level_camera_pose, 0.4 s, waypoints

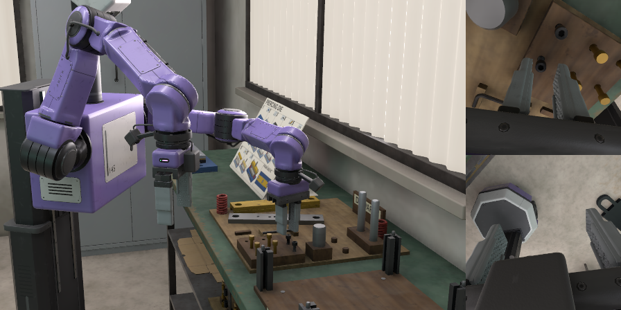R -111 382 1079, 0 100 0, -25 0 -97, 94. L 133 545 1398, 0 100 0, -84 0 -54, 26. Base. Camera 1404, 0 25 97, 100 0 0
R472595520500600500475500403094 L533636599500600500416500446026 B500500500

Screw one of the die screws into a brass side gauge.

L534636600
